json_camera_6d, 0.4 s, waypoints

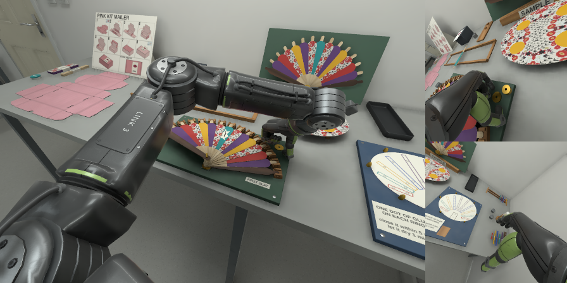R 556 45 82, 0 77 64, 58 -52 63, 96, tips 15 -12 123, 21 106 124, 4 106 125, -13 107 122, -28 104 102. L 194 22 571, 0 77 64, 34 60 -72, 25, tips 16 -18 106, 17 -72 107, 6 -44 73, -10 -40 63, -21 -39 57. Base. Head 35 40. Camera 1250, 0 -77 -64
{"right": {"position": [0.556, 0.045, 0.082], "rotation": [-0.816, -0.370, 0.444, 0.578, -0.521, 0.629], "gripper": 0.096, "thumb": [0.015, -0.012, 0.123], "index": [0.021, 0.106, 0.124], "middle": [0.004, 0.106, 0.125], "ring": [-0.013, 0.107, 0.122], "little": [-0.028, 0.104, 0.102]}, "left": {"position": [0.194, 0.022, 0.571], "rotation": [0.942, -0.216, 0.258, 0.336, 0.602, -0.724], "gripper": 0.025, "thumb": [0.016, -0.018, 0.106], "index": [0.017, -0.072, 0.107], "middle": [0.006, -0.044, 0.073], "ring": [-0.010, -0.040, 0.063], "little": [-0.021, -0.039, 0.057]}, "base": [0.000, 0.000, 0.000], "head": [0.616, 0.693]}

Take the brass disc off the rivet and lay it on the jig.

{"right": {"position": [0.556, 0.045, 0.082], "rotation": [-0.816, -0.369, 0.444, 0.578, -0.521, 0.628], "gripper": 0.096, "thumb": [0.015, -0.012, 0.123], "index": [0.021, 0.106, 0.124], "middle": [0.004, 0.106, 0.125], "ring": [-0.013, 0.107, 0.122], "little": [-0.028, 0.104, 0.102]}, "left": {"position": [0.195, 0.015, 0.565], "rotation": [0.942, -0.214, 0.258, 0.335, 0.603, -0.724], "gripper": 0.019, "thumb": [0.017, -0.023, 0.106], "index": [0.017, -0.068, 0.106], "middle": [0.006, -0.044, 0.069], "ring": [-0.010, -0.040, 0.062], "little": [-0.020, -0.040, 0.055]}, "base": [0.000, 0.000, 0.000], "head": [0.616, 0.693]}
